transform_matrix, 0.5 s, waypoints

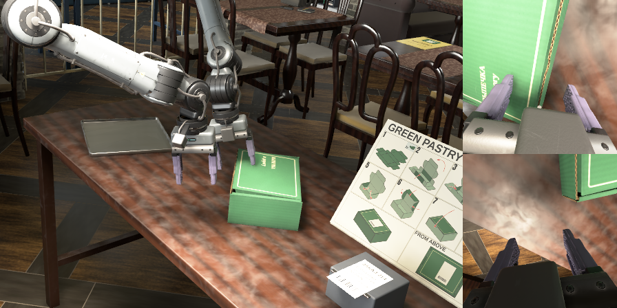R 303 -180 917, 13 1 -99, 99 3 13, 70. L 380 24 872, 28 0 -96, -96 -2 -28, 81. Base. Camera 460 -1358 1545, -6 90 -43, 99 11 9
right matrix: -0.033 0.991 0.129 0.303 0.999 0.033 0.005 -0.180 0.001 0.129 -0.992 0.917; gripper: 0.070
left matrix: 0.022 -0.961 0.277 0.380 -1.000 -0.022 0.003 0.024 0.003 -0.277 -0.961 0.872; gripper: 0.081
base: 0.000 0.000 0.000

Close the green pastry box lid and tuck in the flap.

right matrix: -0.032 0.991 0.130 0.303 0.999 0.032 0.004 -0.180 0.000 0.130 -0.992 0.917
left matrix: 0.022 -0.962 0.274 0.378 -1.000 -0.022 0.002 0.023 0.004 -0.274 -0.962 0.862; gripper: 0.080
